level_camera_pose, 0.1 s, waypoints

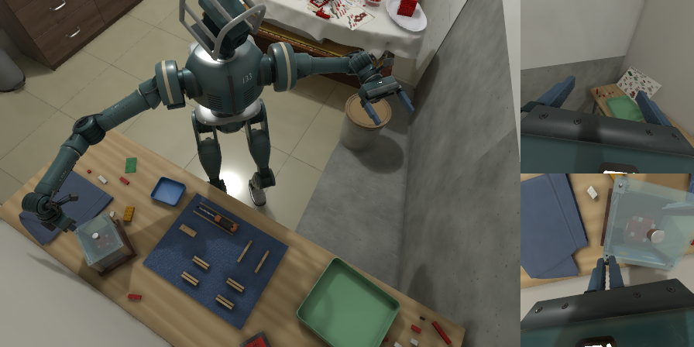R -677 1139 405, 1 100 0, 85 -1 -53, 8. L 414 785 639, 38 13 -91, -92 -1 -39, 110. Base. Camera 1308, 1 88 48, 100 -1 0
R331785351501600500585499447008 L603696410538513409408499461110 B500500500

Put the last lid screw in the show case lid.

R330787351501600499584499446000
